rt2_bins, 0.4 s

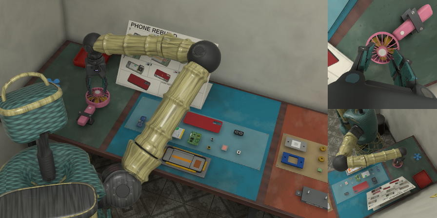R 633 -198 96, 0 -1 -100, 0 100 -1, 50. Base. Camera -806 -107 1388, 69 -19 -70, -21 -98 6

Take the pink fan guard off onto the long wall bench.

0 127 128 114 128 128 128 141 128 128 128
